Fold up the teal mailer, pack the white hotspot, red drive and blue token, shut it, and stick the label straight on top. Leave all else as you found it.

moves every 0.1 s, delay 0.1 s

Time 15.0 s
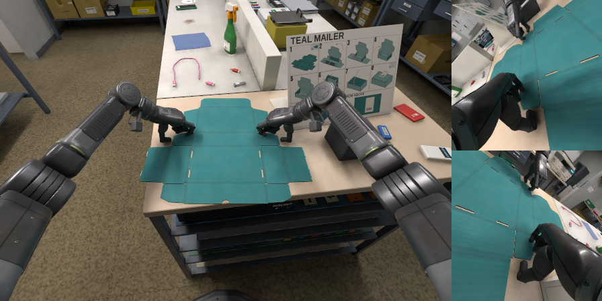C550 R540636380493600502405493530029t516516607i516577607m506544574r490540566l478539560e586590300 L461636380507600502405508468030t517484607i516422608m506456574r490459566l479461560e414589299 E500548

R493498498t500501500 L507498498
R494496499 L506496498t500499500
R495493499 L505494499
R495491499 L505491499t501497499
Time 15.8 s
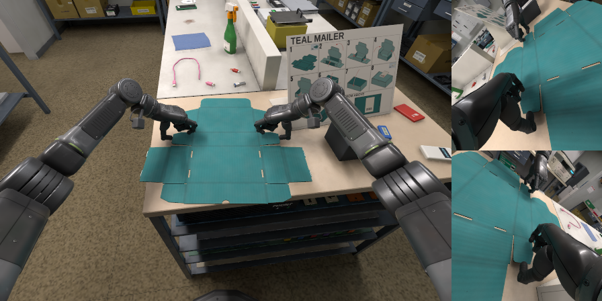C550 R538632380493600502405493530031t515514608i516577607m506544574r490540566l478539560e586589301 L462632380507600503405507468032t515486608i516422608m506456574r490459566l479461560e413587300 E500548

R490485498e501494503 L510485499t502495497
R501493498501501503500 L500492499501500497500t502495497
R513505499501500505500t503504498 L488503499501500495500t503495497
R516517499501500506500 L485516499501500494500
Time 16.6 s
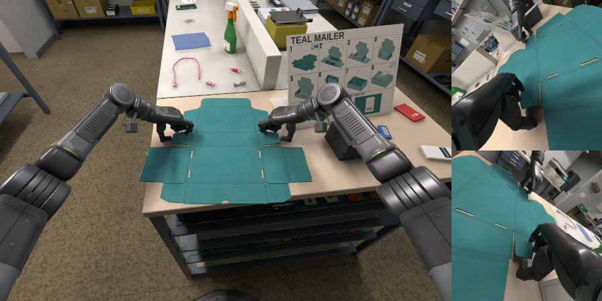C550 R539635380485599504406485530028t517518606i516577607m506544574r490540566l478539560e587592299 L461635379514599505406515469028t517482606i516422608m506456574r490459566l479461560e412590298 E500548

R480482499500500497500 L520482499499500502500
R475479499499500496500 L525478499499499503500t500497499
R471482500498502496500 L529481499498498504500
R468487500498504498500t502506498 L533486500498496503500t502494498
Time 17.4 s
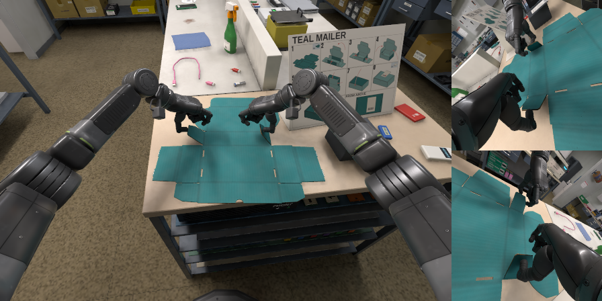C550 R522624381493600503410492542027t517518606i516577607m506544574r490540566l478539560e582589302 L478624381507600503410508457028t516482606i516422608m506456575r490459566l479461560e417585302 E500548

R482508503500517500500t500499500 L521509502500482500500
R487513504501518500500e496507497 L516515504500482500500t501500500
R490516503501518500500t499498500e497508496 L511517503501482500500t501501500
R493519502500518500500e497510495 L508519502501482500500
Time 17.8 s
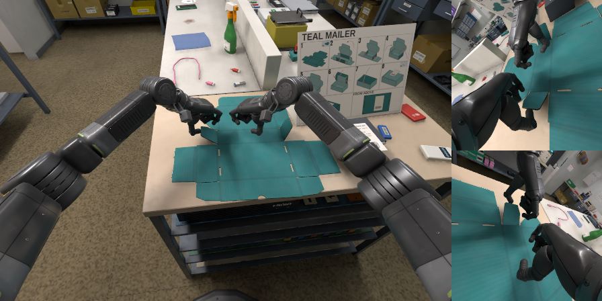C550 R515628382494600505422492562027t517518606i516577607m506544574r490540566l478539560e580592302 L484628383506600504423507437028t515482606i516422608m506456575r490459566l479461560e419588302 E500548

R496520502500516501500t499499500e495511495 L511523500500484499500
R500514502500511501500 L513517500500489499500
R503505501t500499500 Lt508498500
Lt510498499
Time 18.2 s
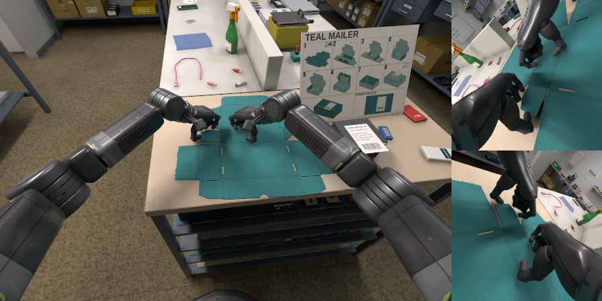C550 R514635384495600506435492576028t516517606i516577607m506544574r490540566l478539560e580595301 L485635384505600506436508423031t509485607i516422608m506456575r490459566l479461560e422591301 E500548

Lt512497499
Lt513496498
Lt514496498
Lt515495498
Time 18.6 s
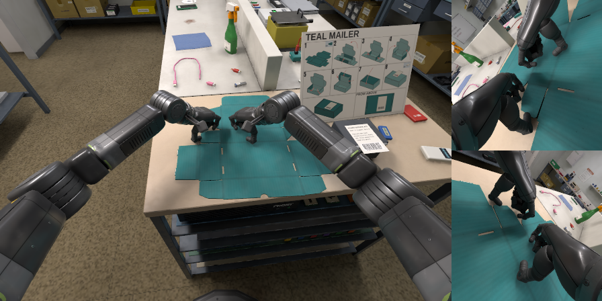C550 R514635383495600506436492576029t516517607i516577607m506544574r490540566l478539560e580595300 L485636384505600506436508423031t509485607i516422608m506456575r490459566l479461560e421591300 E500548

R504500499 Lt516495497
Lt513496497
R503500499 Lt508498497
Lt507500499
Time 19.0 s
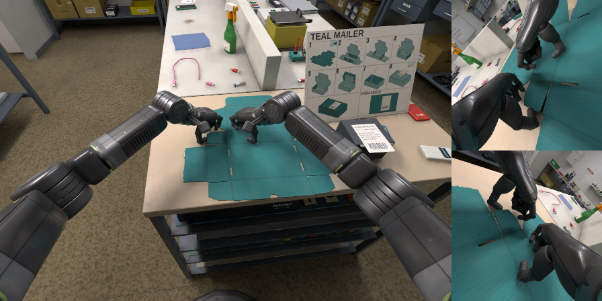C550 R514635383494600506436492576029t516517607i516577607m506544574r490540566l478539560e579595300 L486636383505600506436508423027t522481606i516422608m506456575r490459566l479461560e420591301 E500548

Lt505501499
hold
L502498498t501502500
R505490498500498500500 L499490498500503500500t500503500
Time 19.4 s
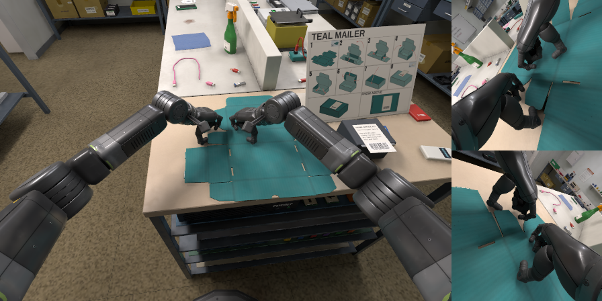C550 R514635383495600506435492576029t516517607i516577607m506544574r490540566l478539560e580595300 L487635383506600506436508423027t525481605i516422608m506456575r490459566l479461560e421591300 E500548

R510477497500494500500 L493477497500506500500t499503500
R517465493500490500500 L484465492500509501500t498503500
R522460485500487500500 L476461485500512501500t493501501
R525467474500486500500 L473467475500514500500t492501501
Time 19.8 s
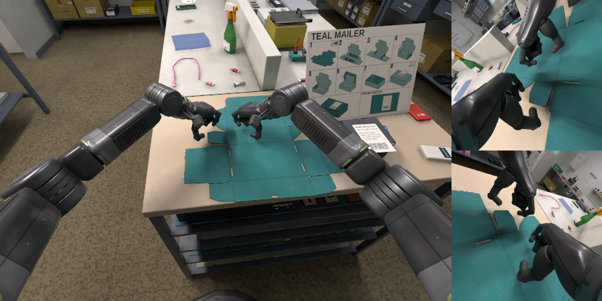C550 R520624380494600505427492568029t516517607i516577607m506544574r490540566l478539560e586591300 L481624380506600506428508431029t522483607i516422608m506456575r490459566l479461560e414587300 E500548

R526477465500486500500 L473477465500515500500t494500500
R524491456500486500500 L475491456500514500500t497500500
R522501452500487500500 L477501451499514500500
R521508449499487500500 L478507449499513500500
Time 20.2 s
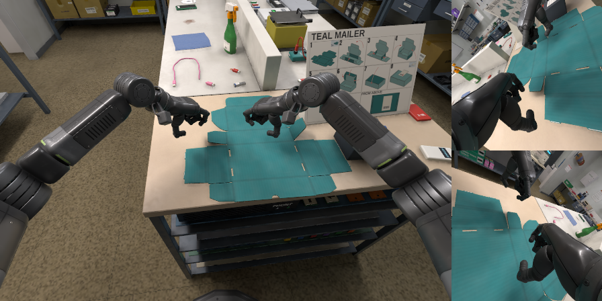C550 R529618367493600505416492554029t516517607i516577607m506544574r490540566l478539560e600591292 L472619367507600505417508445029t516483607i516422608m506456575r490459566l479461560e399587291 E500548

R521509450499487500500 L479508450499513500500
R521510449499487500500 L479510450499512500500e467499467
R520512449499488500500 L480512450499512500500
R517519451499490500500e528498465 L483518451499510500500
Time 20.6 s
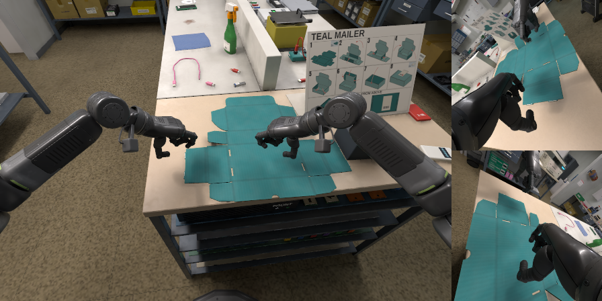C550 R537622347493600504408492539029t516517607i516577607m506544574r490540566l478539560e613592278 L464622347507600504409508460029t516483607i516422608m506456575r490459566l479461560e386587278 E500548

R513525455499493500500 L487525455499508500500
R508522469499496500500 L492522468
R503511485 L496511485
hold
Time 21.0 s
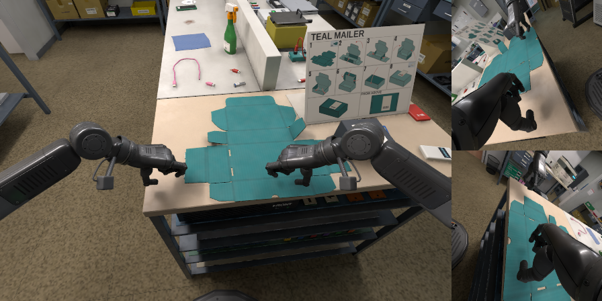C550 R542630333493600503405492530029t516517607i516577607m506544574r490540566l478539560e620592269 L460631332507600503405508468029t516483607i516422608m506456575r490459566l479461560e380588269 E500548

L500499501500500500500
L500499501
hold
hold
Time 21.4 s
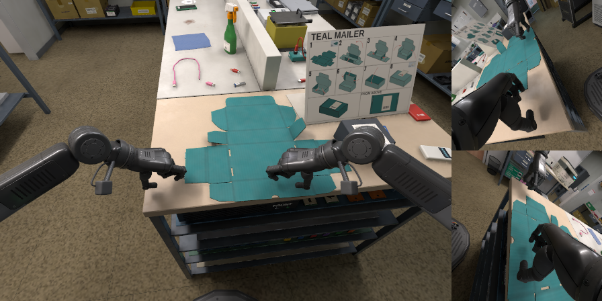C550 R542631332493600502405492530029t516517607i516577607m506544574r490540566l478539560e620592269 L459631332507600502405508468029t516483607i516422608m506456575r490459566l479461560e380588269 E500548

R499499499 L500499500
R498499500
L500500500
hold
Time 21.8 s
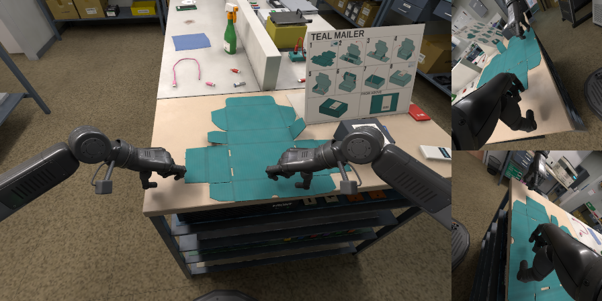C550 R542631333493600502405492530029t516517607i516577607m506544574r490540566l478539560e619592269 L459631332507600502405508469029t516483607i516422608m506456575r490459566l479461560e380588269 E500548

hold
hold
R510497513500505499500t499497502i499503502 L516497510499493501500t499502501i499498501
R520494528499511498500t499492510i499508511 L533494520499485501500t499508509i499493510
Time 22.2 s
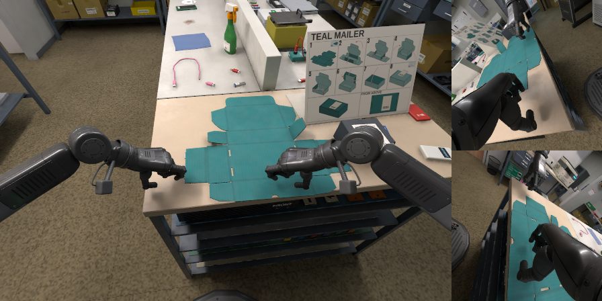C550 R543630334493600502406493532029t516516607i516578608m506544574r490540566l478539560e620592270 L461631334507600502406507465030t516484607i516422608m506456575r490459566l479461560e382589271 E500548

R527492537499514498500t499489515i499512517 L544492526499482502500t499511514i499489516
R527492537499515498500t501490514 L543493526499481502500t502510514
R526492536499515497500t501496507 L542493525499481502500t501505508
R525493534499514497500t500499502 L541492524499481502500t500501503i500499502
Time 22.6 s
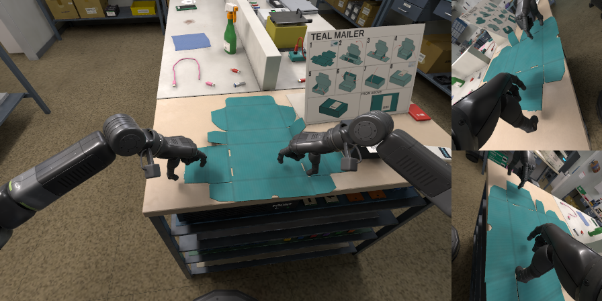C550 R554627351497600501415497553047t516505623i515590625m506544574r490540566l478539560e618590274 L480628345503600501420503440047t516496623i515411624m506456575r490459566l479461560e395594284 E500548

R523496531499513497500 L541492524499481502500t499499501
R519501527499511498500t499499501 L540495523499482502500t499501501
R511508516500507498500 L528505516499487502500
R504513506 L515514508500493501500
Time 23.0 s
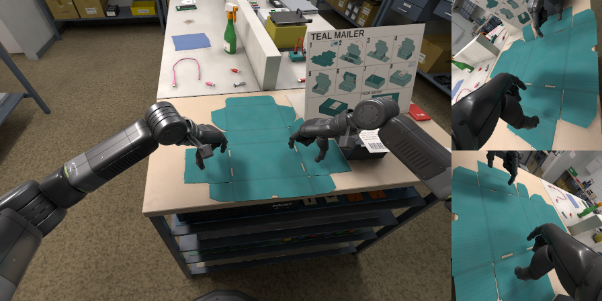C550 R561628360500600500423500564048t515504624i515590625m506544574r490540566l478539560e615589278 L493627353500600499434500425048t515496624i515410625m506456575r490459566l479461560e412596294 E500548

R499514499 L504517502501497500500
R498510498500500500500 L500514499
R499505499 L499508499
hold
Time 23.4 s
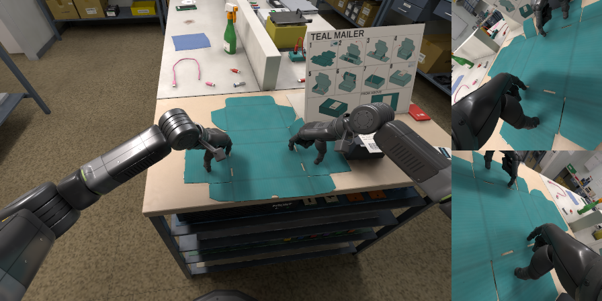C550 R561632361500600500423500564048t514504624i515589625m506544574r490540566l478539560e615591278 L495632355500600500436501423049t515497624i515410625m506456575r490459566l479461560e414598294 E500548

hold
R487504497500501500500 L486505499500501500500t500499500
R475504495 L474505499
R466504493500501500500i501501500 L465505499500502500500
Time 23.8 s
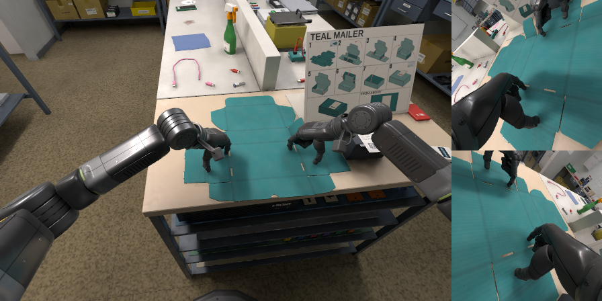C550 R557632360500600501424499565050t513501624i514589625m506544574r490540566l478539560e613592279 L491632355500600500436500423045t519493624i515410625m506456575r490459566l479461560e410598293 E500548

R464504493499502500500t502503500 L462505499500503500500
R464504492499502500500t502504500 L462505500t495504500
R465504493499502500500i501502500 L464505500500503500500t495505499
R466504493500502500500t502504500 L465505499t494506499
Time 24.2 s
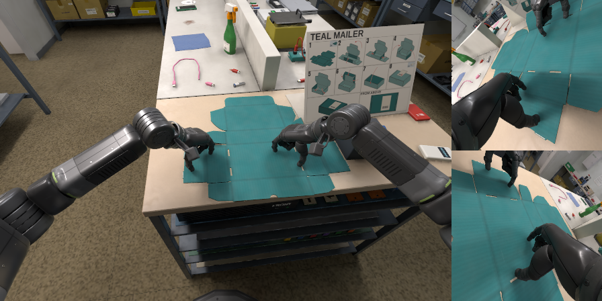C550 R545632358500600500426500567048t513503624i514589624m506544574r490540566l478539560e609594282 L478632355500600500433500425046t517493624i515409625m506456575r490459566l479461560e401596288 E500548

R466504493500502500500 L464505499500503500500i501501500
R465504493499502500500t503504500i501502500 L464504499500503500500i500503500e476491485
R467504493499502500500t505504500i501501500 L466504499t501499500i500506500
R478504495 L477503499t502498501i499507501
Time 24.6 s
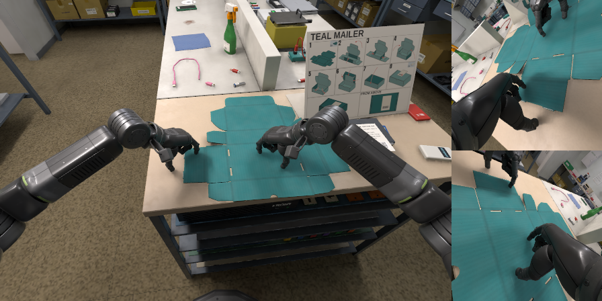C550 R532632356500600500428500569047t513505623i515590624m506544574r490540566l478539560e603597285 L465632355501600501431501428052t513498623i515406624m506456575r490459566l479461560e393592283 E500548

R490504496t504502500 Li499507501
Rt504501500 Li499508501
Li500508500
Rt504500500 Li500509500
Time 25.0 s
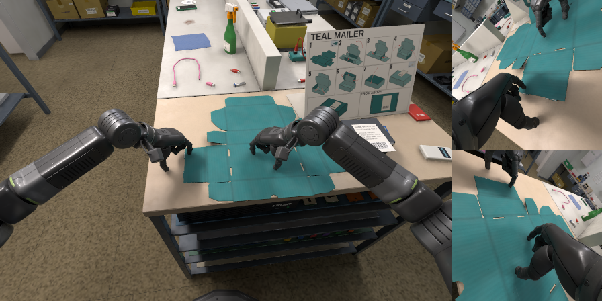C550 R530632355500600500428500570046t515506623i515591624m506544574r490540566l478539560e602598286 L463632354501600501431502428050t515497624i515408624m506456575r490459566l479461560e391592282 E500548

R498497498t501502497i500494492 L497497499499500501500
R499485498500500500500t501507490i501488483 L498485499
R505474503502497500500t500510484i501488484 L507476499
R515471508504492500500t500509486i501490490 L523474499i500497501
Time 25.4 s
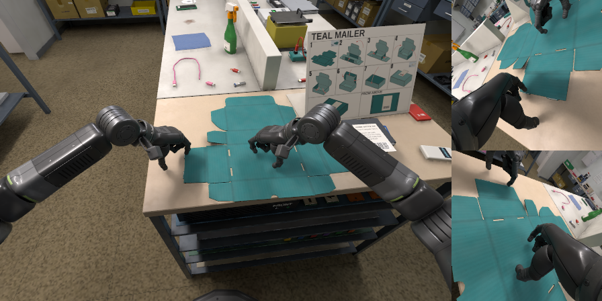C550 R531627355500600501427500569033t516513614i516578610m506544574r490540566l478539560e603596286 L464628354501600500431501428046t515497624i515416624m506456575r490459566l479461560e392590282 E500548

R524476512506487500500t501510492i501491498 L528482498i500495500
R528481515506484500500t500509497i500495500 L518491499i500495500
R529484516507483500500t500505499i500496500 L505497499
R528485516507482500500i500498500
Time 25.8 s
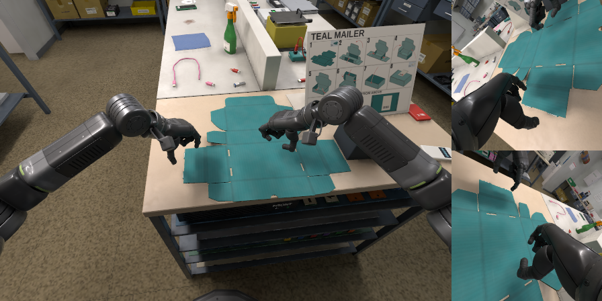C550 R540619362499600509415495552019t517523606i517571608m506544574r490540566l478539560e607590286 L471623354500600500431500428048t515496624i515411625m506456575r490459566l479461560e395590287 E500548

R529485516507482500500
R529486515507483499500
R528488516507483499500t500501500i500497499r500500499
R527490517508483500500t501507498i502492497m500500497r500500497l501500498
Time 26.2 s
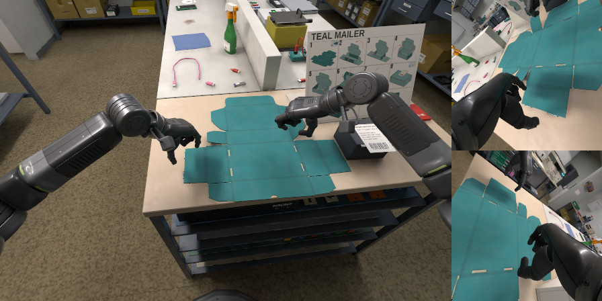C550 R552614369497598518405491529018t516523606i517569607m506544574r490540566l478539560e608586288 L471623354500600500431500428048t515496624i515411625m506456575r490459566l479461560e396590287 E500548

R525495520509483501500t500501500i500499500m500499500r500500499l501500500
R522503522510484501500i499502501m500500501r500500501
R519510525511485501500i499505502l500500501
R517514526512486501500t500499501
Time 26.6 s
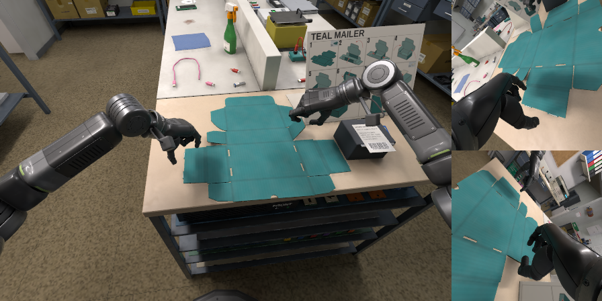C550 R561615379489595529401487506016t516525606i517568608m506543574r490540566l479539560e604585292 L471623354500600500431500428048t515496624i515411625m506456575r490459566l479461560e396590287 E500548

R513512521510489501500i500501500
R506506510506494500500
hold
hold
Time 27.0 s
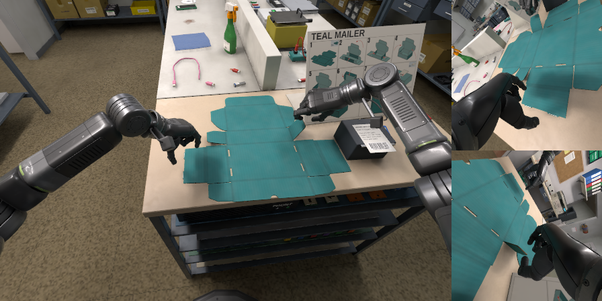C550 R564618384484592537401486494017t517525607i517569608m506544575r490540566l479539560e600584296 L471623354500600500431500428048t515496624i515411625m506456575r490459566l479461560e396590286 E500548

hold
R496507501
R492516504
R489521505
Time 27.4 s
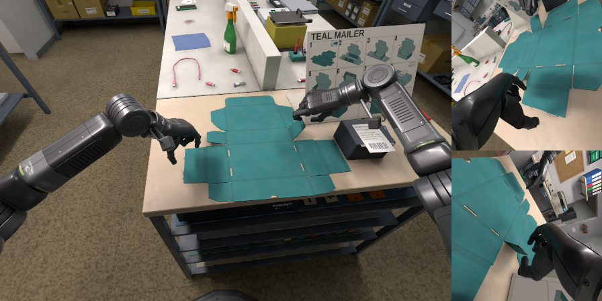C550 R563621385485592537401486494017t517525607i517569608m506544575r490540566l479539560e598585297 L471623354500600500431500428048t515496624i515411625m506456575r490459566l479461560e396590287 E500548

R490519504
R493512502
hold
hold
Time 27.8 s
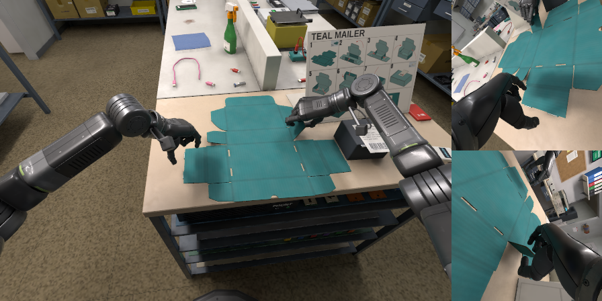C550 R560627387485592537401486494017t517525607i517569608m506544575r490540566l479539560e595586298 L471623354500600500431500428048t515496624i515411625m506456575r490459566l479461560e396590287 E500548

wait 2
Rt501503500i500497500
Rt501505500i500495500
hold
Ri500495500
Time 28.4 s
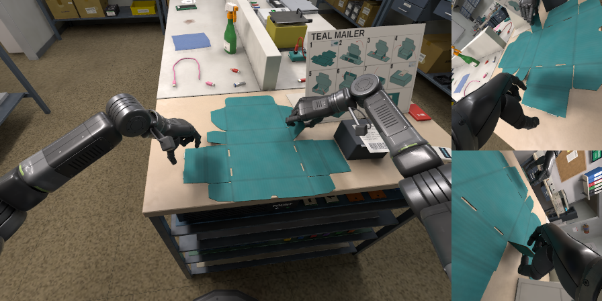C550 R560627387485592537401486494011t517529607i517565608m506544575r490540566l479539560e595587298 L471623354500600500431500428048t515496624i515411625m506456575r490459566l479461560e396590287 E500548

Ri501495500
Rt500501500i501495500
Rt500502500i501495500
Rt500503500i500495500
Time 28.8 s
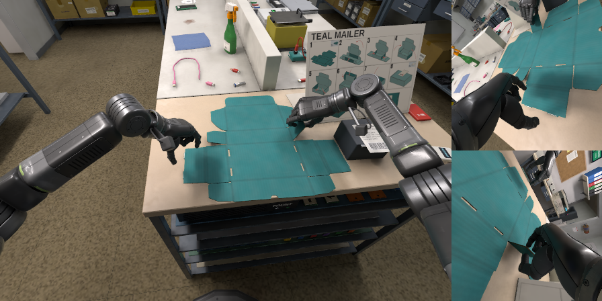C550 R560627387485592537401486494005t518531607i519559608m506544575r490540566l479539560e595587298 L471623354500600500431500428048t515496624i515411625m506456575r490459566l479461560e396590287 E500548

Rt500504500i500495500
Rt500504500i500495500
Rt500504500i501495500
Ri501495500
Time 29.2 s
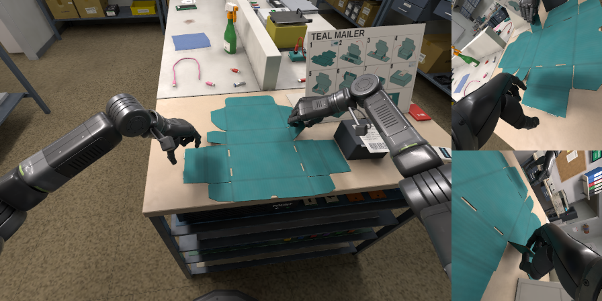C550 R560627387485592537401486494000t518535607i519554608m506544574r490540566l479539560e595587298 L471623354500600500431500428048t515496624i515411625m506456575r490459566l479461560e396590287 E500548

Rt500503499
Rt500499499i500499499
Rt500503497i500496497m500500498r500500499l500500499
Rt501507496i501493495m500500497r500500497l501500497
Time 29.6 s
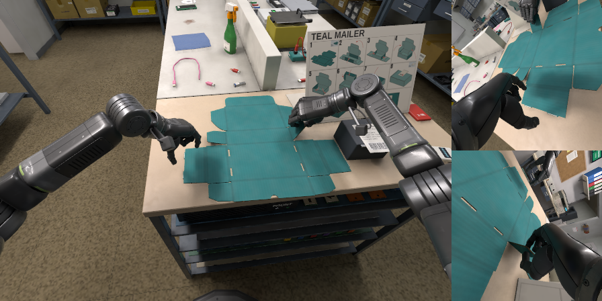C550 R560627387485592537401486494000t517535606i519552608m506544574r490540566l479539560e595587298 L471623354500600500431500428048t515496624i515411625m506456575r490459566l479461560e396590287 E500548

R499499499t501509495i502492494m500500497
R498498499i502492495m500500497r500500497
R497498499t501509496i502491495m500500497r500500497l501500497
R496497498m500500497
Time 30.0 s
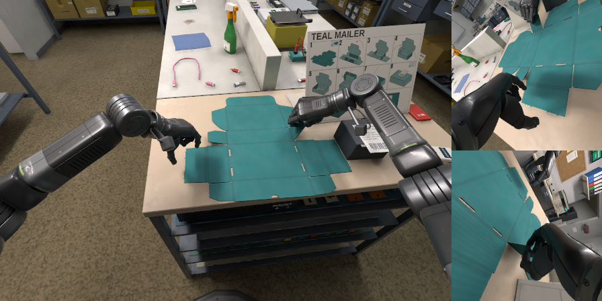C550 R560626387485592537401486494000t518536606i519552607m506544571r490540563l479539556e595587298 L471623354500600500431500428048t515496624i515411625m506456575r490459566l479461560e396590287 E500548

R496497498m500500497r500500497
R497498499m500500497r500500497l500500498
hold
Rm500500497r500501497l500500498
